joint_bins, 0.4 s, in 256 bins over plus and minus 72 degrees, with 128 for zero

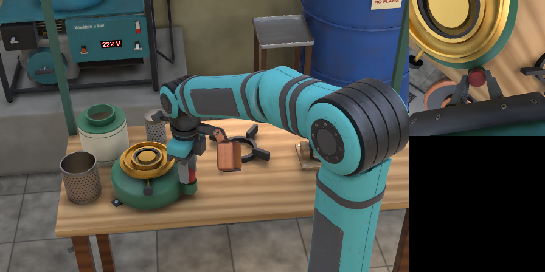R joints -7 -6 125 0 61 149, 543 57 787, 0 0 -100, 62 -79 0, 33. Camera -519 509 1799, 71 -34 -62, -45 -89 -4

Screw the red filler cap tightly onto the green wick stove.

128 128 128 128 128 131 1
